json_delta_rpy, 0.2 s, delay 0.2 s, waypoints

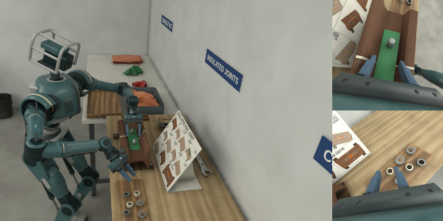R 583 -306 112, 72 -9 -69, -14 -99 -1, 36. L 479 52 122, 23 -53 -81, -91 -41 1, 61. Base. Camera 890 -1324 1018, -15 88 -45, 97 21 9

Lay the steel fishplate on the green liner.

{"right": {"position": {"x": 0.1, "y": -0.4, "z": 0.3}, "grip": 0.32}, "left": {"position": {"x": 7.7, "y": 11.9, "z": 50.0}, "rotation": {"roll": 0.1, "pitch": 0.4, "yaw": 0.5}}, "base": {"forward": 0.1, "left": 0.1, "turn_left": 0.0}}
